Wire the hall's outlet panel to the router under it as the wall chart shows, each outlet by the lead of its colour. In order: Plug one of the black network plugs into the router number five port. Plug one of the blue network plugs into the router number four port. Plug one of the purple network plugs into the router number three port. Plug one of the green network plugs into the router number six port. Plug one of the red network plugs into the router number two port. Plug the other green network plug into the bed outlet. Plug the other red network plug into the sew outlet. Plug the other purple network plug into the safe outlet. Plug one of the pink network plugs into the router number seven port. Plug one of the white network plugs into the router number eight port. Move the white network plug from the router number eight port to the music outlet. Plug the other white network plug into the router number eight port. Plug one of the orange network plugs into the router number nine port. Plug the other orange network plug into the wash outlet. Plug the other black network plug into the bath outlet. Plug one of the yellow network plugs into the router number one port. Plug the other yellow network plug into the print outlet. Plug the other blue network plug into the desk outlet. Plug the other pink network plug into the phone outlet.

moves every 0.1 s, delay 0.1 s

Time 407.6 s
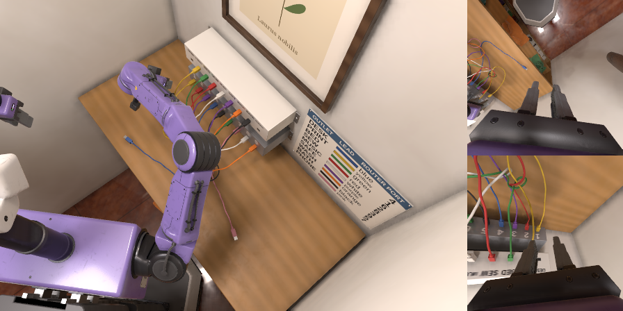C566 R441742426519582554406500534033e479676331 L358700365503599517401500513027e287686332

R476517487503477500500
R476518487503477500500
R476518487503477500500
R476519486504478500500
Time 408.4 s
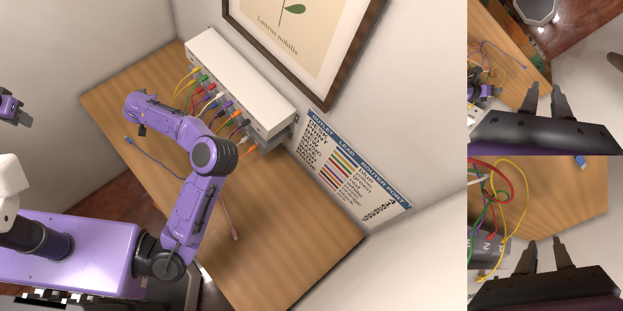C566 R424755417487577563402500479033e488680330 L358700365503598517401500513027e287686332

R475526485503478502500
R476527485503477502500
R476528484503477502500
R476528484503477502500
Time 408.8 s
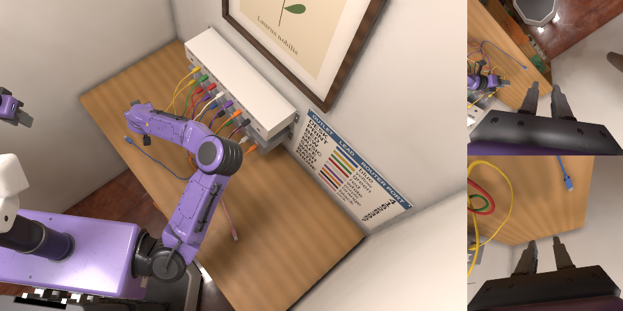C566 R415764412468574559412500453033e491686333 L358700365503598517401500513027e287686332

R476529484503478502500
R476528484503478503500
R476528483502478503500
R477529484502479503500
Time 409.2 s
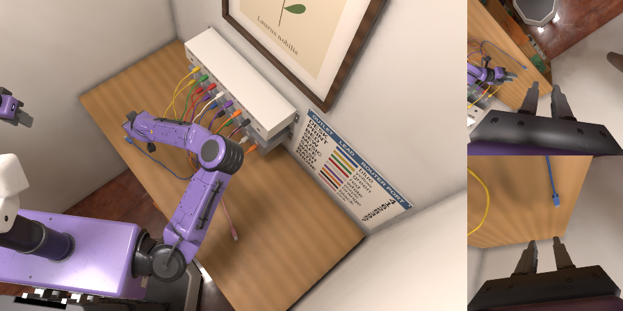C566 R406774406451571551428500431033e492692336 L358700365503598517401500513027e287686332

R481530486502482502500
R485531489502486502500
R491526493501491501500
R496520496
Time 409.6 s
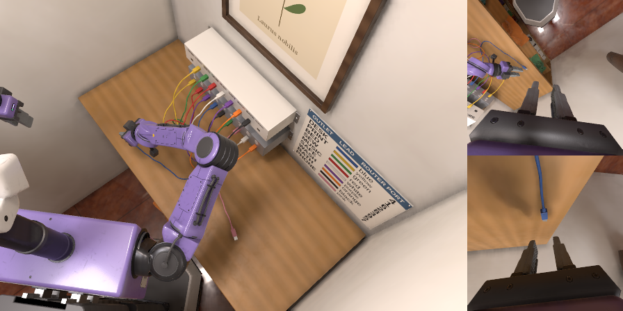C566 R399785402440568541444500417033e489698340 L358700365503598517401500513027e287686332

R500511499
R500505499
hold
hold
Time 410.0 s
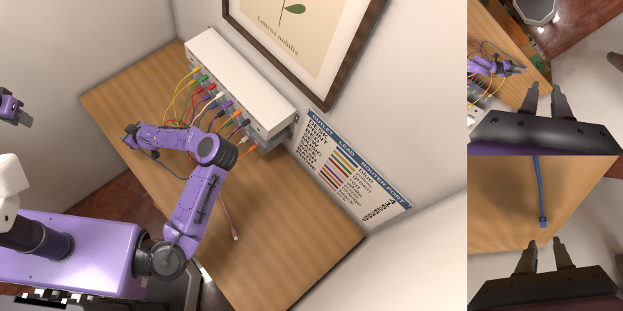C566 R399789401439568540446500416033e489702342 L359700365502598517401500513027e287686332

hold
R500502500500501500500e506509500
R500503499500502500500e511517500
R499506498500505500500
R500508499500507501500
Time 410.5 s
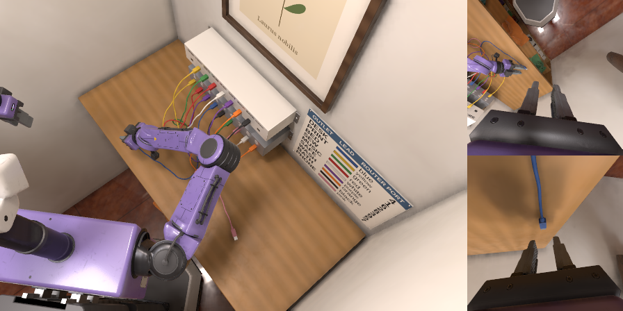C566 R398790401440569541444500417033e491705342 L358700365503598517401500513027e287686332

R500513500500508501500
R500516501500507501500
R500520500
R500521500500502500500
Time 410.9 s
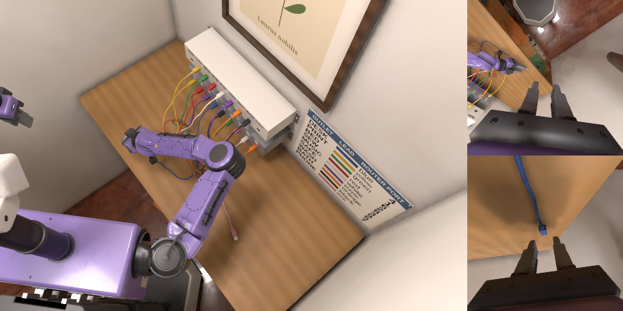C566 R398795401443568546437500422033e495715342 L359700365503598517401500513027e287686332

R500517500
R500512500
hold
hold
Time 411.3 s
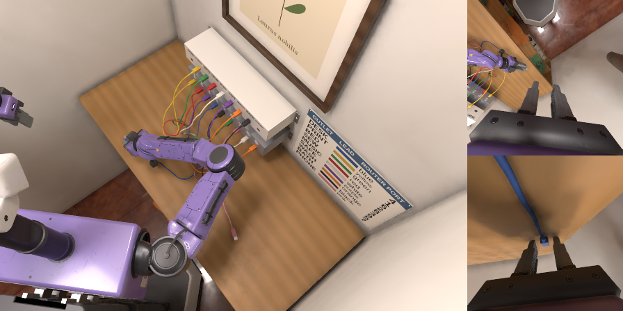C566 R398800401443568546437499423033e495721343 L359700365503598517401500513027e287686332

hold
R500500499500500500467
hold
hold
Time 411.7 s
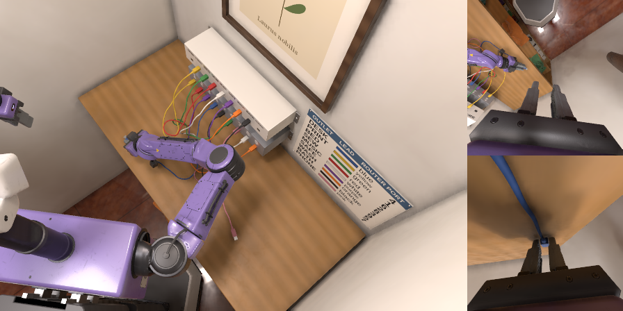C566 R398800401443568546437500423014e495722343 L358700365502598517401500513027e287686332

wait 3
R500497500
R500493500
R500483500500501500500e503490498
R500475501500502500500
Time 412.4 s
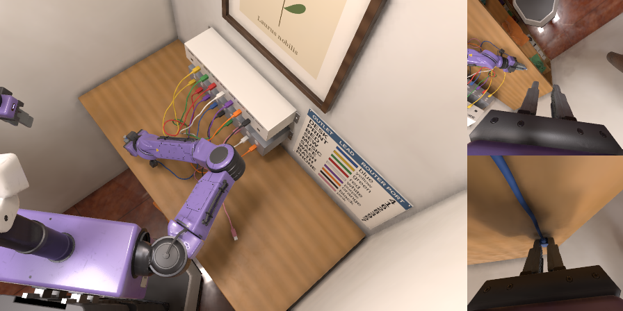C566 R398799401443568546437499423014e495721343 L359700365502599517401500513027e287686332

R500469502500506500500
R499468503500511500500
R499470505500516500500
R500472506500520500500
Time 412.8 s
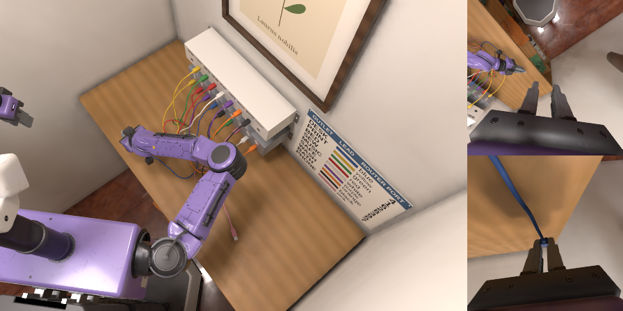C566 R398789401448568551430499429014e496716342 L359700365502598517401500513027e287686332

R500474506500521500500e493494503
R500474506501522500500
R500475506500522500500
R501475507500523500500
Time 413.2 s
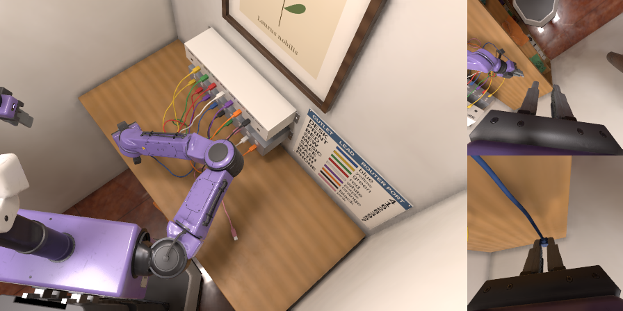C566 R398779404462568563414499449014e494713342 L359700365502599517401500513027e287686332

R504476510500523500500
R508477513500523499500
R513477517500523499500
R516477518500522500500e485486502
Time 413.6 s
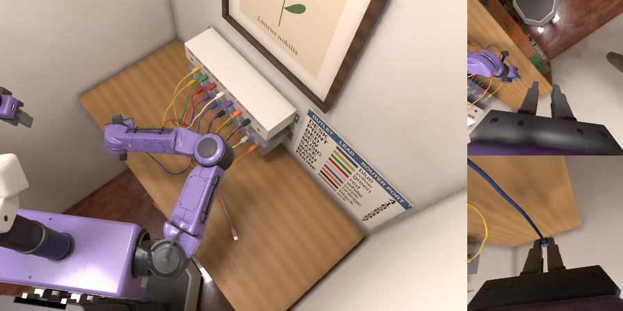C566 R400771407481568571403499475014e487707344 L358700365502598517401500513027e287686332

R518477519500522500500e486488501
R518477519500522500500e484487501
R518477519500523499500e482486501
R518477518500523500500
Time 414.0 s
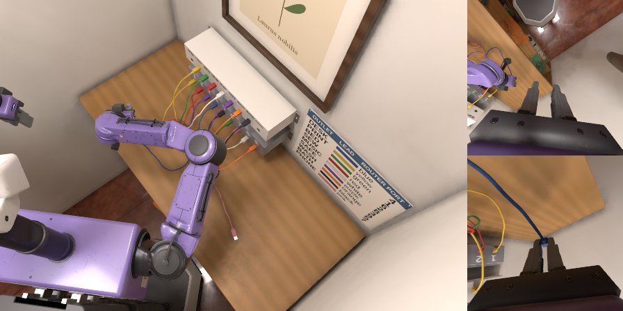C566 R407763414501569573400499502014e482702345 L359700365502598517401500513027e287686332

R519477518500523500500
R522477519501522500500
R527477521500522499500
R532478523500522499500
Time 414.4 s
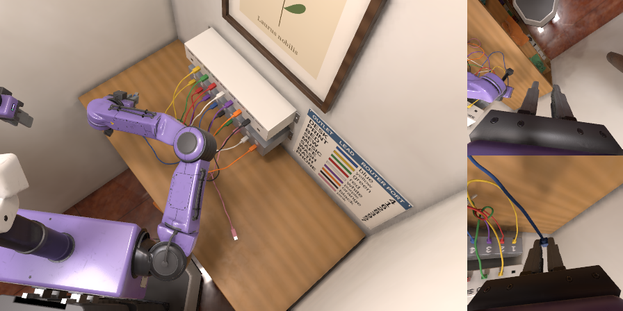C566 R414755421521568570404499529014e475697345 L358700365502598517401500513027e287686332

R536477524500522500500
R538477524501522500500
R540477524501522500500
R541478524500522500500
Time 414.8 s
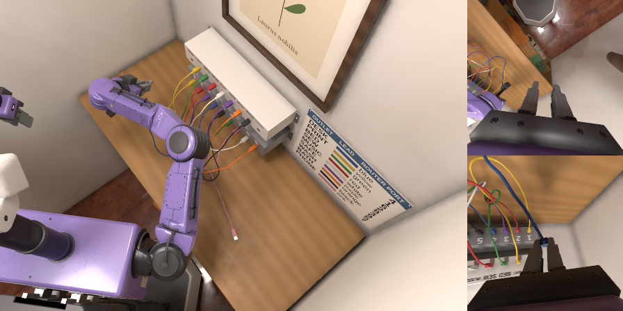C566 R427747429539568562416500554014e471694345 L358700365502598517401500513027e287686332

R542480526500520500500
R543482527500517500500
R543488527500514499500
R541496526501510499500
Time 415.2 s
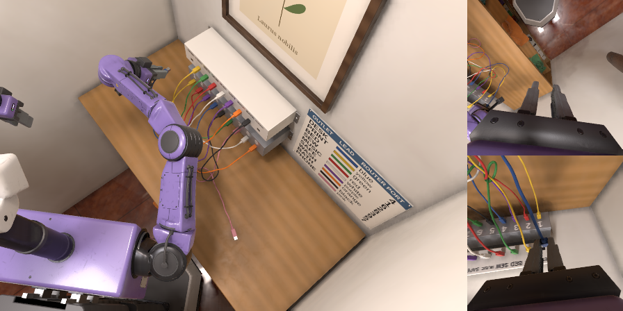C566 R442740438553569550431500573014e466695346 L358700365502598517401500513027e287686332

R536505524501506500500
R529511521501503500500
R520512516
R512509510
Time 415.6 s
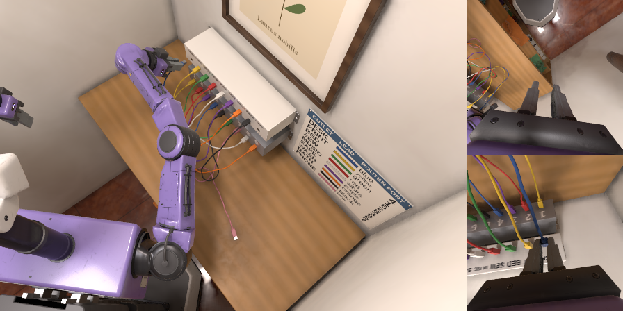C566 R454741446557569546437500578014e464699348 L359700365502598517401500513027e287686332

R506504505
hold
hold
hold
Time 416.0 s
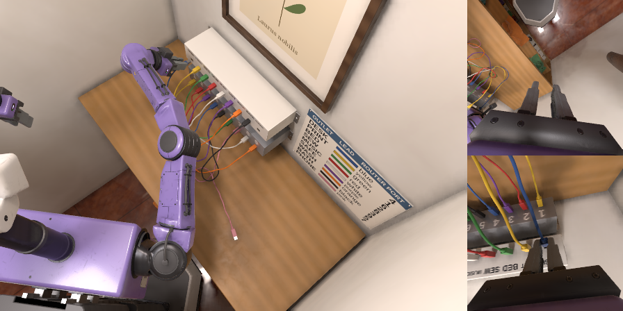C566 R457743448557568546437499578014e464702348 L358700365503598517401500513027e287686332

R502500502
R504500504
R507501506
R510500508500500499500
R512500509
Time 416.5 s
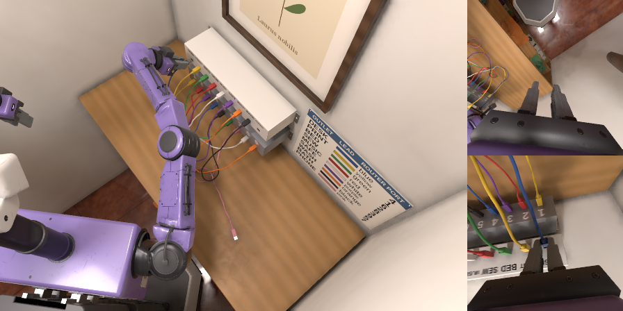C566 R458743449557568546437500578014e464703349 L358700365503598517401500513027e287686332

R513500510501500498500
R514501512
R515501512502500498500
R516501513502499498500
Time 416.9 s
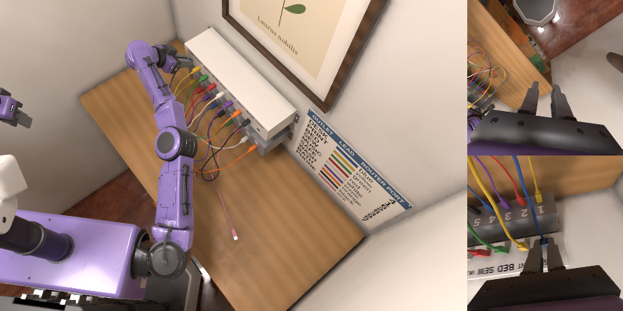C566 R460743451557568546438500578014e462705349 L358700364503598517401500513027e287686332

R514501511
R511501509
R508501507502500499500
R504501503501500500500
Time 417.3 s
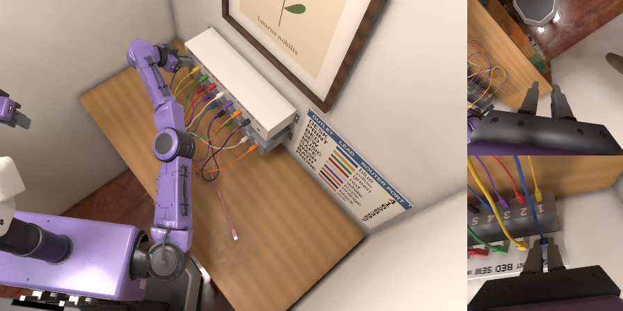C566 R461743452557568546437501578014e461706350 L357700363503598518401501513027e287686332

R501501501
R501501500500500500500 L502500502
hold
hold
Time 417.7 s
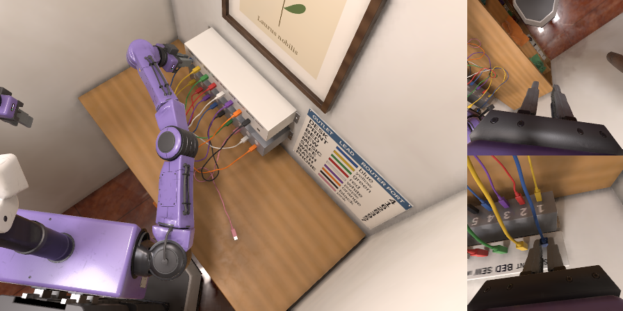C566 R461743452557568546437500578014e463705349 L358700365503598517401500513027e287686332

R501500501
hold
hold
hold
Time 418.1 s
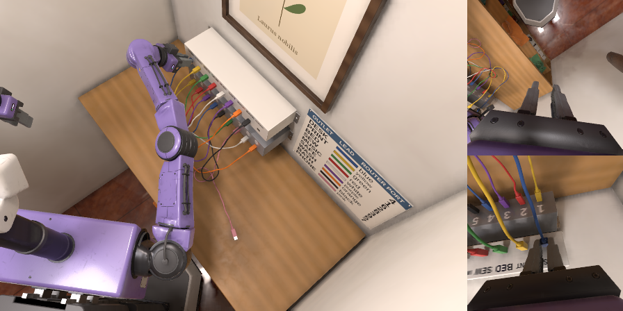C566 R461743452557569545437501578014e462705349 L358700364503598517401500513027e287686332

R500501501502500498500 L500500500
R501502501503500497500
R502502502504500496500
R504502504504500496500
R508502507504500496500
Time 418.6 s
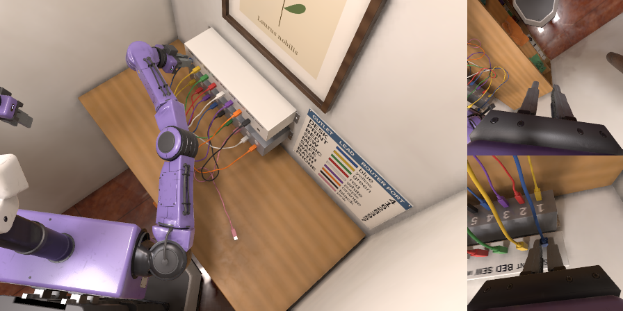C566 R461743452559566547437500578014e463704349 L358700364503598517401500513027e287686332

R512502509503500496500
R513502510
R513502511502499497500 L503501504
R511501509502499498500
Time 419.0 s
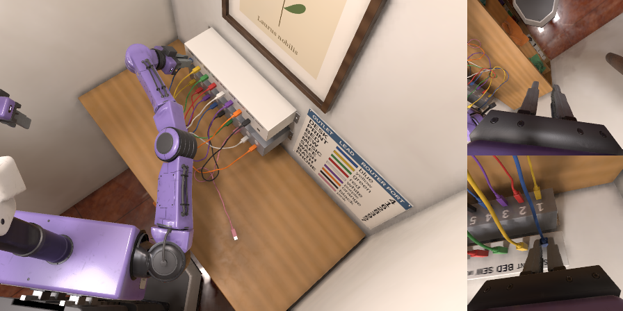C566 R461744452561563548437500578014e462705349 L357700363503598517401501513027e287686332

R508501506502499499500
R504501504501500500500
R502501501
R501501501500500500500
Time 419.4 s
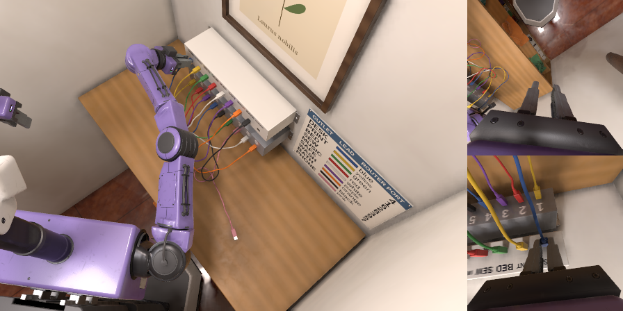C566 R461743452560563549437500578014e463704349 L358700364503598517401500513027e287686332

hold
hold
R501501501
hold
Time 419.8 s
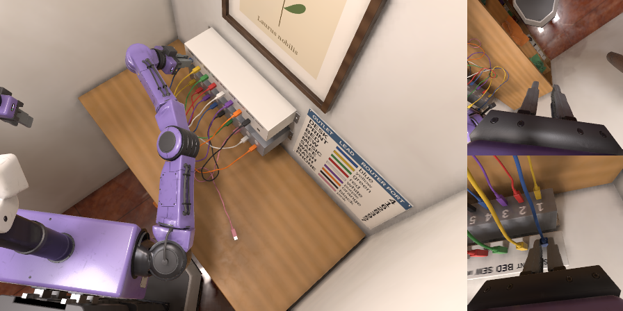C566 R461743452560563549437500578014e463704349 L358700364503598517401500513027e287686332

hold
R501501501498500502500 L500500500
R501500501496500505500
R502499502494500507500
R503499503494500508500
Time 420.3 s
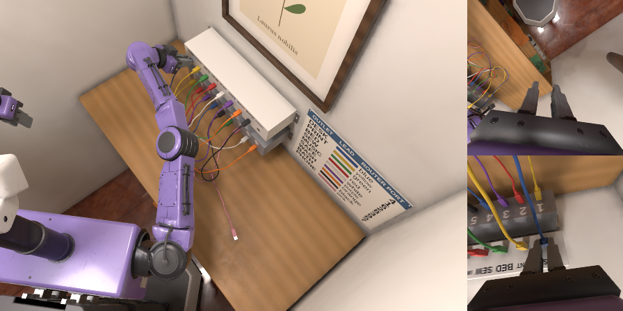C566 R461743452558567547437500578014e463704349 L358700364503598517401500513027e287686332

R506500506
R511500508499500502500 L501500501
R512501509501500499500
R513501510
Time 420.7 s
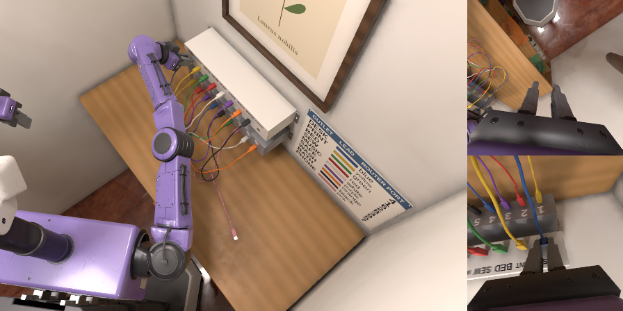C566 R461743452553573543437500578014e460706350 L358700363503598517401500513027e287686332

R511501509
R508501507501500499500
R505501504501500500500
R502501501500500501500
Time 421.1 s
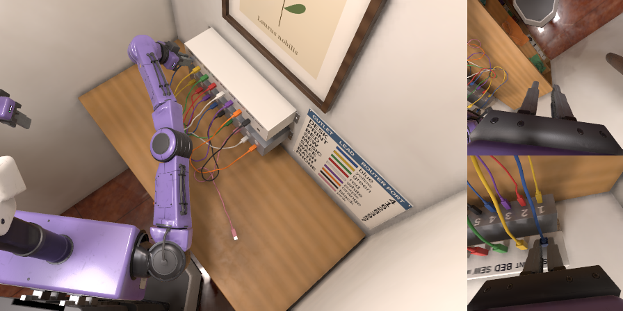C566 R461743452553573543437501578014e459707350 L358700363503598517401500513027e287686332

R501501500
L502500502
hold
R501500501500500500500 L500500500
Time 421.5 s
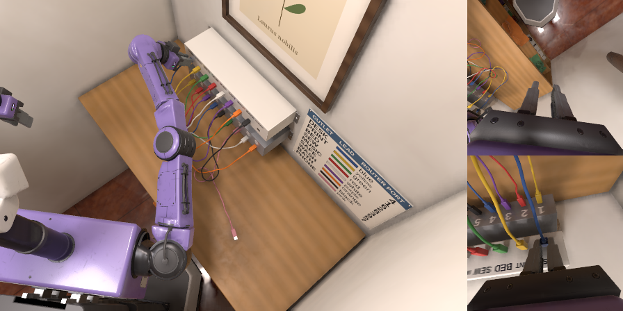C566 R461743452553573543437500578014e461705349 L358700365503598517401500513027e287686332

L500500500
hold
R501500501500500500509
hold
R501500501500500500513
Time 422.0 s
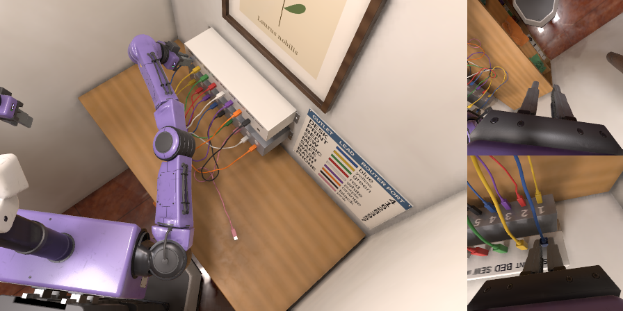C566 R461743452553573543437500578014e460705349 L358700364503598517401500513027e287686332

hold
hold
R498497498
R495492496
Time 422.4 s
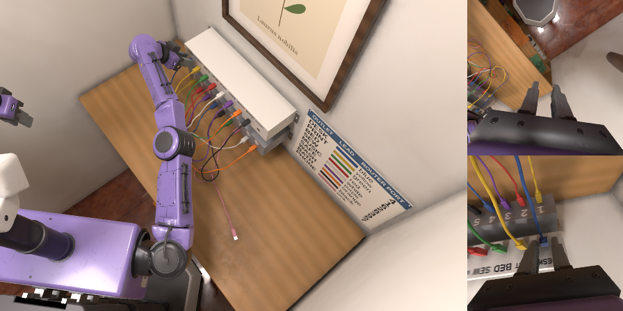C566 R461743452553573543437500578027e460706350 L358700365502598517401500513027e287686332

R491483491
R485476486 L501500500
R478470480
R471469475e502477492
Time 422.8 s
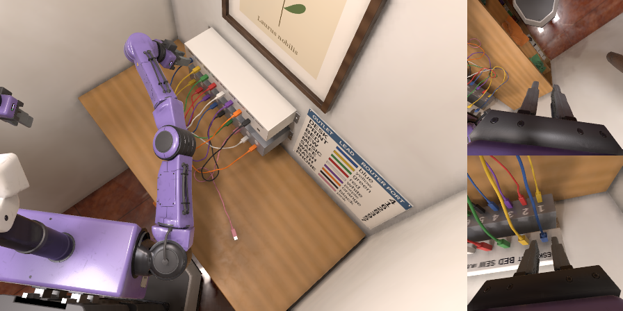C566 R458738450553573543437500578027e461702348 L358700365502599517401500513027e287686332

R464473470
R459478466
R457484464
R458487465
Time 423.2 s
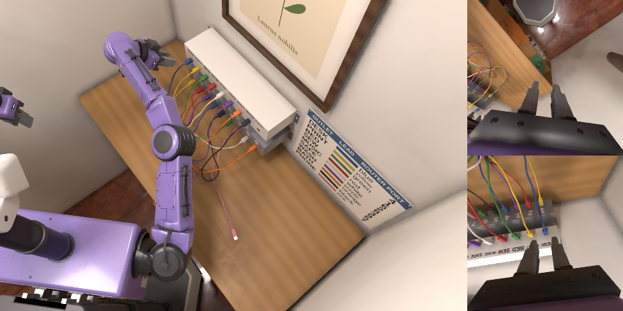C566 R446728440553573543437500578027e462693345 L359700365502599517401500513027e287686332

R466491471
R476494479
R487497488
hold
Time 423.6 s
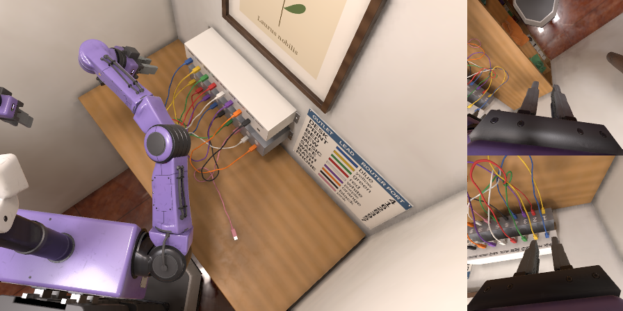C566 R433724429553573543437500578027e459687342 L358700364503598517401500513027e287686332

hold
hold
hold
B499500497
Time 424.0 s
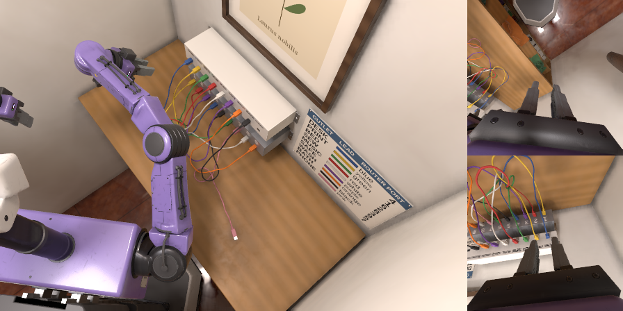C566 R432724428553573543437500578027e459687342 L359700365502598517401500513027e287686332

B496500486
B491500470
R502500499 B486501454
R504499498 L503499498 B483501441
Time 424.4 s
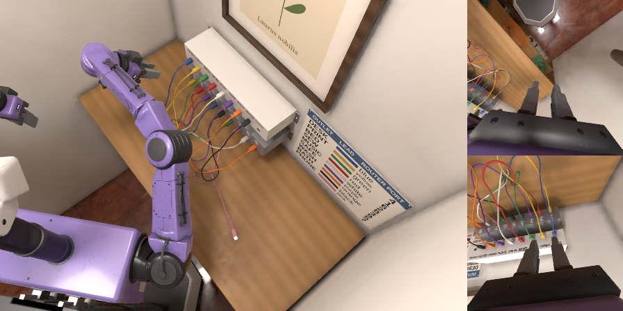C566 R440724424556573539442501581027e461687338 L363701365504599517402501519027e289686335

B481501433
B480501429
B479501429
B480501432
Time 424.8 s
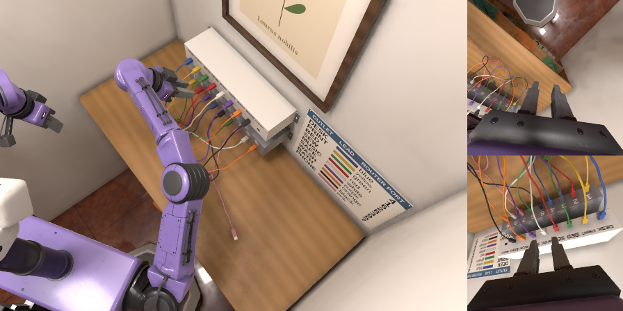C566 R469724404562573528459500591027e471687317 L382700361507599516407500538027e302686346

B482501440
B486501451
B490501465
R499501502 B494500481
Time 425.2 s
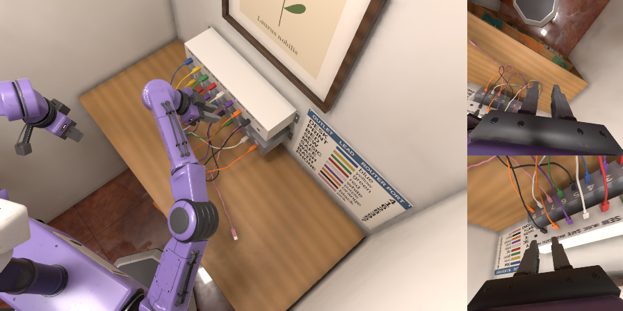C566 R489724382566573517475500597027e477687295 L396700355509598515415500553027e316686354

R498501502
R497500502 L498500501
hold
hold
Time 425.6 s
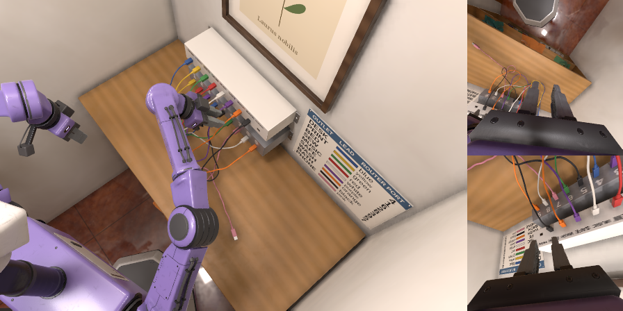C566 R490724380566573516477500597027e477687291 L397700354510598514416500554027e318686356

hold
hold
hold
hold
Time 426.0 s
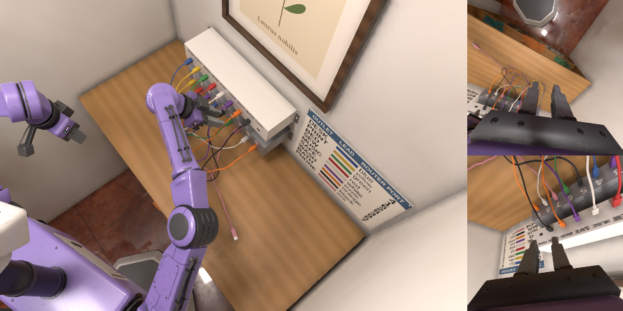C566 R490724380566573516476500597027e477687291 L397700354510598514416500554027e318686355

R501502495500503500500
R503505489500506500500
R505510480500512500500
R506515472500517501500
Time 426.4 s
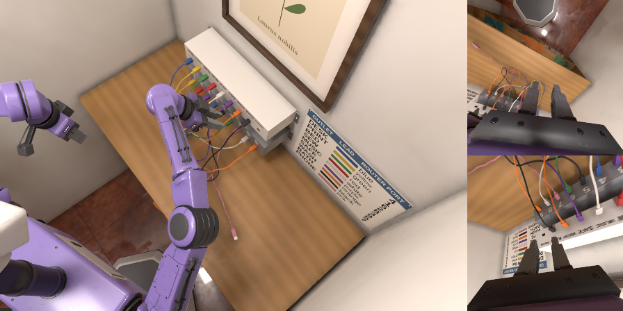C566 R491725378567573513481500598027e478686291 L397700354510598514416500554027e318686355

R507518466500521501500
R508520462500522501503
R508520461500523501500
R508520460500523501500
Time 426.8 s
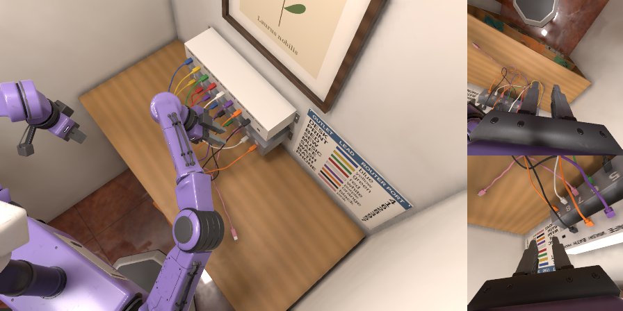C566 R493732366567574497505500600030e480685288 L397700354510599514416500554027e318686355

R507520461499524501500
R507521461499524501500
R506521462500524501500
R507521461500524501500
